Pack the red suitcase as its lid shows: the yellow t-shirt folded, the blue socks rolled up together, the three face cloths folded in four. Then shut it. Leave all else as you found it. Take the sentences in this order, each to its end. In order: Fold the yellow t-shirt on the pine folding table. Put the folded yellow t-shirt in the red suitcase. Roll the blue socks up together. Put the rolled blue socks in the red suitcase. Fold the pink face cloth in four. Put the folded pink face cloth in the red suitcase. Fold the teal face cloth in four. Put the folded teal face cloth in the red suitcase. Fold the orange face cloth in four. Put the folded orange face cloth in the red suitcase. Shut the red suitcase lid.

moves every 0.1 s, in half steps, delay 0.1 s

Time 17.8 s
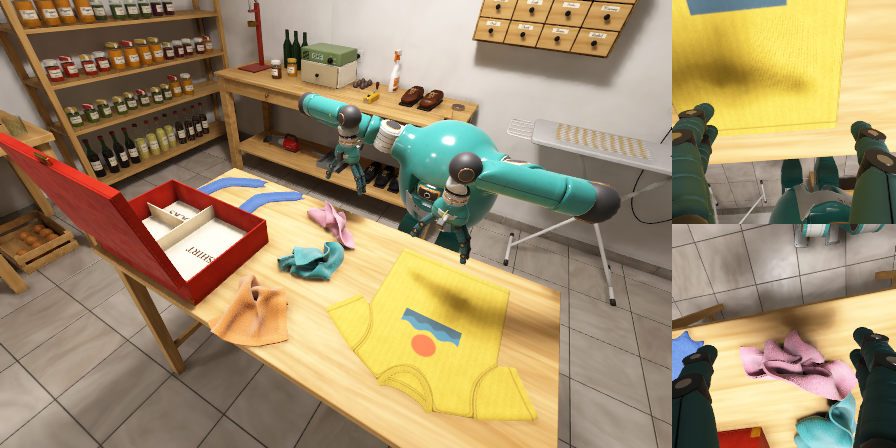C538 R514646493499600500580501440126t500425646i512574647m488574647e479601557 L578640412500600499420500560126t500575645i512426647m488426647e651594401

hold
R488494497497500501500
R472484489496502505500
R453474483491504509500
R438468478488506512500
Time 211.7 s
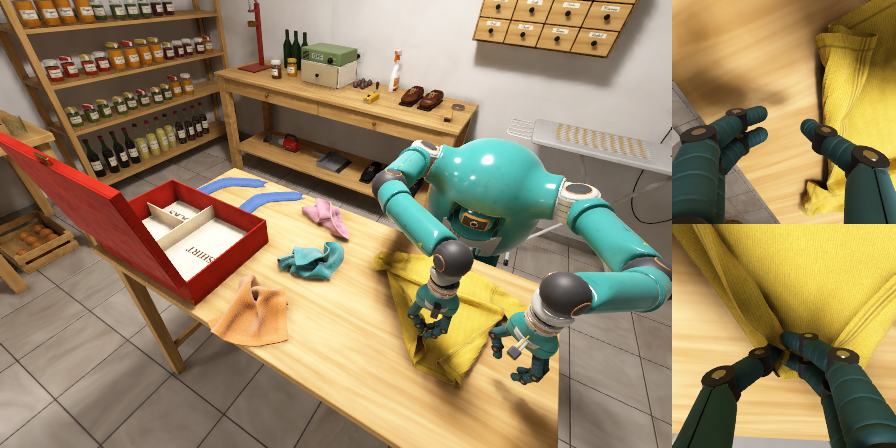C538 R563663360500600500594500466000t500491646i512504646m488504648e542609432 L603656338500600500442500582031t500525645i512476647m488477647e671616364

R500500500
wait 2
R495494502 L497500501
R487486500497500501500 L493500501500498500500
R476480500495498502500 L488500501500496500500
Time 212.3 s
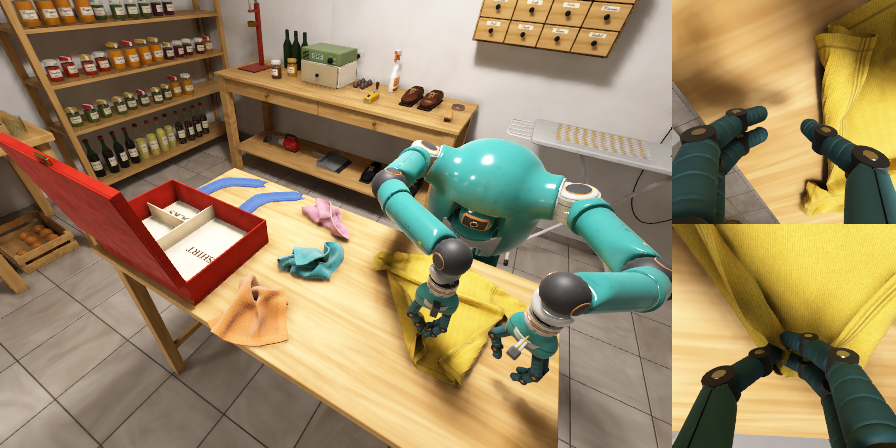C538 R562661360500600499594500466000t500491646i512504646m488504648e541609432 L602656338500600500442500581031t500525645i512476647m488477647e670616364

R468478498495498502500e486484511 L484500501500494500500
R466480497495500502500e489480510 L481500502499494502500
R463484498494500504500e483488512 L480500504499494502500
R461494499496500505500e483498512 L478502505498496499500
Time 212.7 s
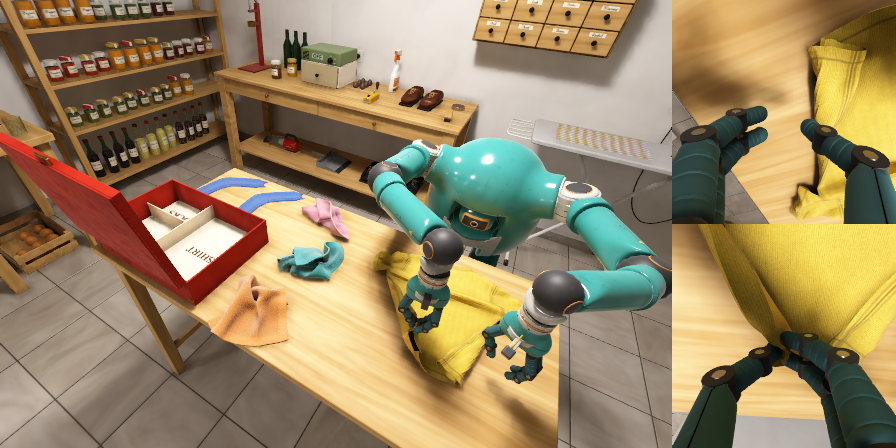C538 R555658360498600496594500466000t500491646i512504646m488504648e539606434 L599657339499600500439500579031t500525645i512476647m488477647e668615365

R460494495495502502500 L474496503497496501500
R460506497496504503500 L475504506497494501500
R459500494 L471496506496494503500
R458506496496502503500 L470502508496494503500
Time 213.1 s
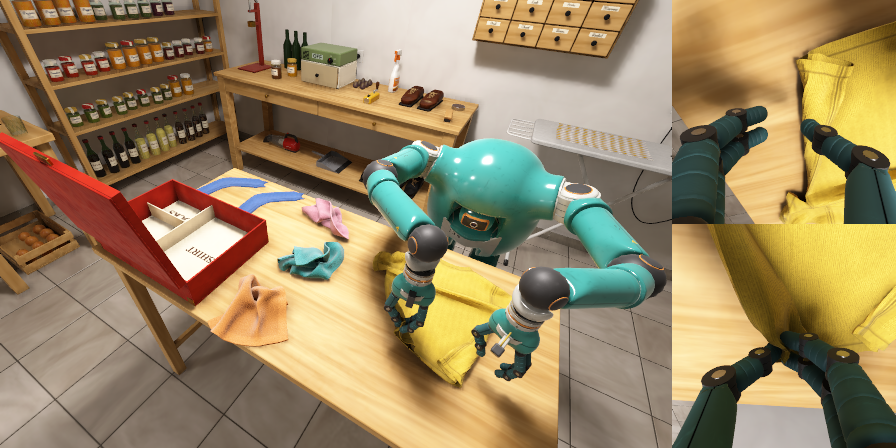C538 R547657359496600492594501465000t500491646i512504646m488504648e535606436 L594656340499600498436501577031t500525645i512476647m488477647e663615366

R460508497495502502500 L468502507496494503500
R461508498495504502500 L466502506496494503500
R463508498 L467502509496496503500
R464512501497504501500 L469504510496496503500
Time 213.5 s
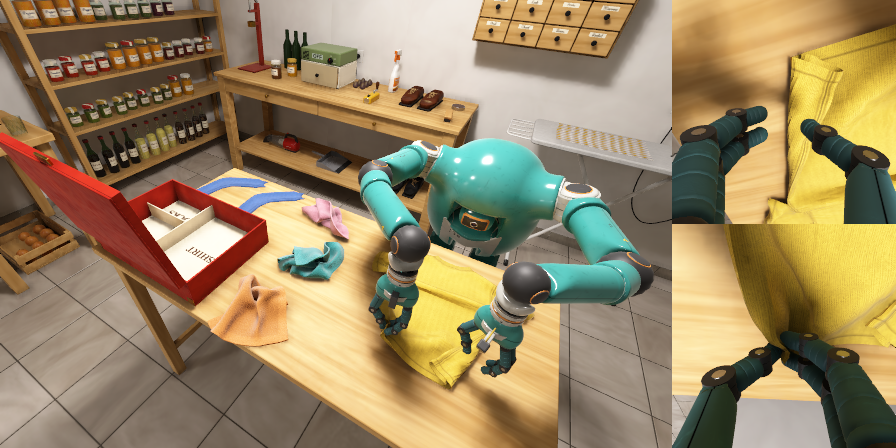C538 R538659358494599490593501463000t500491646i512504646m488504648e532607438 L587657341497600496433501574031t500525645i512476647m488477647e658615367

R468520503497504501500 L469506510497496501500
R471526502497504501500 L467510509497494501500
R471530502498506499500 L467512509496494503500
R474528503500506500500 L472510507
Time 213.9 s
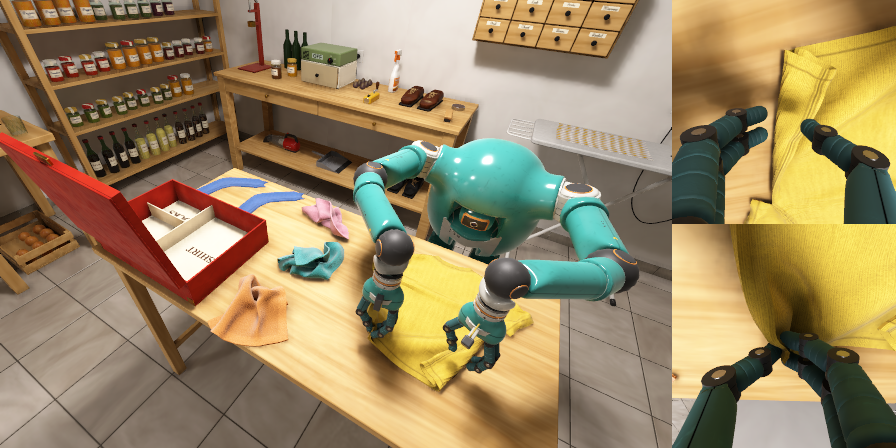C538 R531663359494599488592501461000t500491646i512504646m488504648e530610440 L580658343496600494430502571031t500525645i512476647m488477647e652616369

R483522503 L480508506497498501500
R490514502 L488504503
hold
L500500500
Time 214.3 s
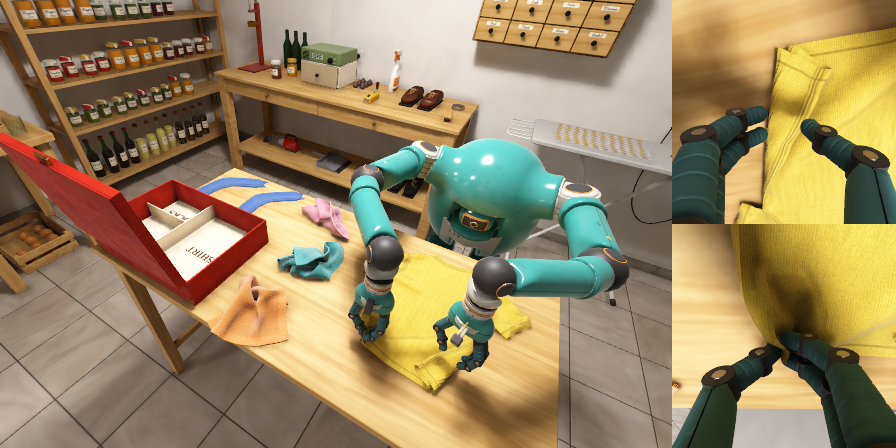C538 R528667359493599488591501459000t500491646i512504646m488504648e528612441 L576660344496600492429503570031t500525645i512476647m488477647e648616370

hold
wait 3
L496500500500502500500
L491500500500506500500
L487500499501510498500
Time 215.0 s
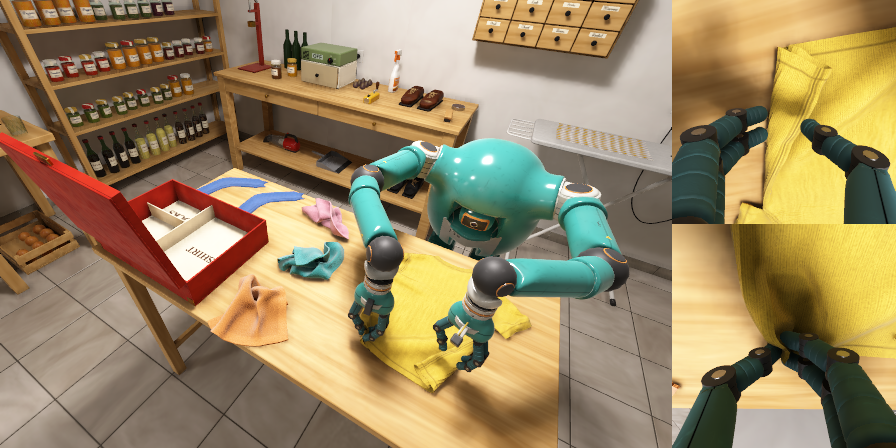C538 R528667359493599488591501459000t500491646i512504646m488504648e528612441 L576660344495600492429502571031t500525645i512476647m488477647e648616371

L485502500501514498500
L482502501501514498500
L483504499501514498500
L483504499501514498500
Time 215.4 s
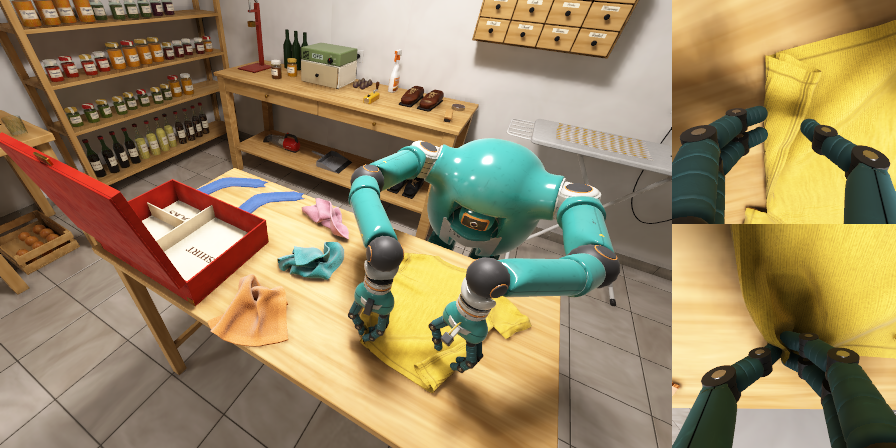C538 R528667359493599488591501459000t500491646i512504646m488504648e528612441 L572660344496600493436503577031t500525645i512476647m488477647e644616373

L483506499501514498500
L480506500501514498500
L478508499501514498500
L479508497500514500500
